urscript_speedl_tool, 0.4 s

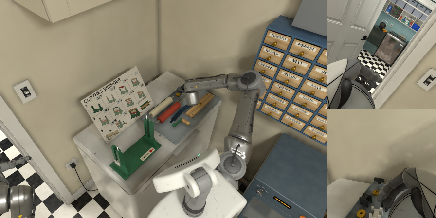R 139 999 1072, -41 79 45, 61 -13 78, 49, tips 13 18 134, 25 83 135, 7 84 136, -11 44 71. L -566 748 454, 15 44 89, 99 -7 -13, 104, tips 9 10 133, 25 -112 135, 6 -113 135, -11 -113 131. Base. Camera 1124, 1 73 68, 100 -1 0

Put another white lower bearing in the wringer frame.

speedl(in_tool([-0.045, 0.132, 0.091, -0.02, 0.02, -0.02]), a=5) # right
rq_move(134) # right
set_thumb([0.000, 0.000, 0.000]) # right
set_index([0.000, 0.000, 0.000]) # right
set_middle([0.000, 0.000, 0.000]) # right
set_ring([0.000, 0.000, 0.000]) # right
speedl(in_tool([0.001, 0.001, 0.001, 0.00, 0.00, 0.00]), a=5) # left
rq_move(0) # left
set_thumb([0.000, 0.000, 0.000]) # left
set_index([0.000, 0.000, 0.000]) # left
set_middle([0.000, 0.000, 0.000]) # left
set_ring([0.000, 0.000, 0.000]) # left
set_base([0.000, 0.000, 0.000])
